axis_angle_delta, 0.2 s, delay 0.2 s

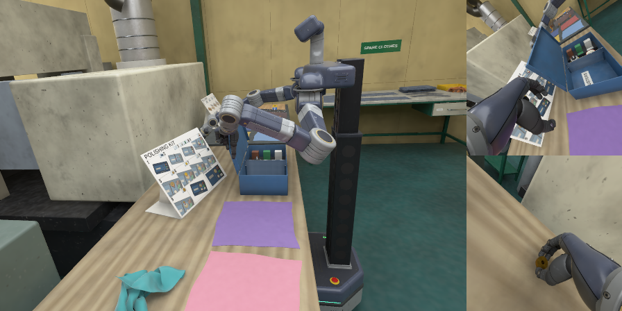R 732 -211 26, 1 0 -100, 99 11 1, 22, tips 16 28 124, 24 65 125, 6 64 125, -10 42 56, -22 42 51. L 381 412 267, 6 -17 -98, -34 92 -18, 55, tips 15 -12 124, 24 -82 125, 6 -82 125, -10 -40 66, -21 -40 60. Base. Camera 193 1343 603, 18 -92 -35, -98 -17 -8

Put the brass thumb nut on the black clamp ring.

right position: 0.0 0.1 1.4; rotation: 0.17 -0.94 0.30 0.5; gripper: 0.7; thumb: 0.1 1.5 -0.4; index: -0.1 -0.7 -0.2; middle: 0.1 -0.6 -0.2; ring: 0.0 0.0 0.0; little: 0.0 0.0 0.1
left gripper: 5.5; thumb: 0.0 0.1 0.0; index: 0.0 0.0 0.0; middle: 0.0 0.1 0.0; ring: 0.0 0.0 0.0; little: 0.0 0.0 0.0
base: 0.0 0.0 0.0
